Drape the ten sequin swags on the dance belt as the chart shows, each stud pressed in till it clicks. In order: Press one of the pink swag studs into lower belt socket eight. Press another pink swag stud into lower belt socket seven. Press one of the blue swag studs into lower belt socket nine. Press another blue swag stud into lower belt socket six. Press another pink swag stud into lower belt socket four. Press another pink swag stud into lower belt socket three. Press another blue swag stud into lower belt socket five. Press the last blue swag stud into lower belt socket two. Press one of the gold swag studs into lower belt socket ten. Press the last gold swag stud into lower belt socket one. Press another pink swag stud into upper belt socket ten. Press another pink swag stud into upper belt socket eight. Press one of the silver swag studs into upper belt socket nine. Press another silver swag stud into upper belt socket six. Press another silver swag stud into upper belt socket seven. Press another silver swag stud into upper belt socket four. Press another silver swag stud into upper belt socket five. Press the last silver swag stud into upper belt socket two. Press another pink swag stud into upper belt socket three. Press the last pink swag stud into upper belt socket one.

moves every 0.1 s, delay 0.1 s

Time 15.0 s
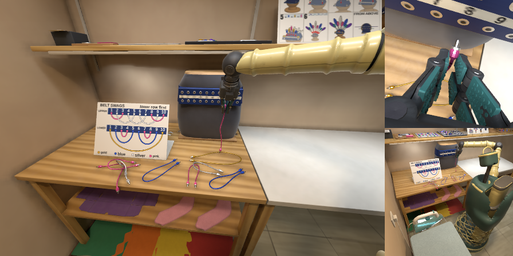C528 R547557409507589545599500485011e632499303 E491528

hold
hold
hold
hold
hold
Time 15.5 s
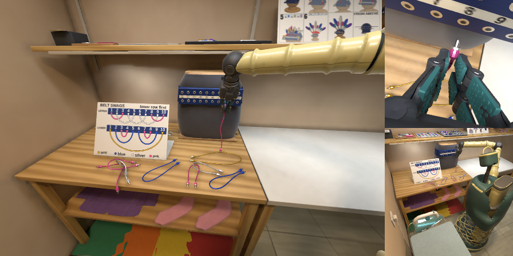C528 R547557409507589545599500485011e632499303 E491528

hold
hold
hold
hold
hold
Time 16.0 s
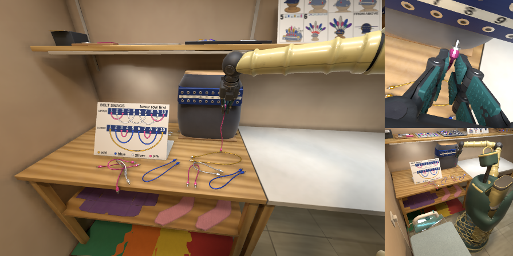C528 R547557409507589545599500485011e632499303 E491528

hold
hold
hold
hold
hold
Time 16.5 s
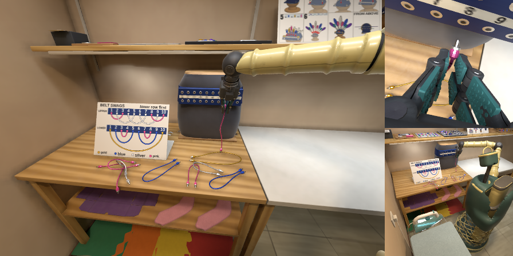C528 R547557409507589545599500485011e632499303 E491528

hold
hold
hold
hold
hold
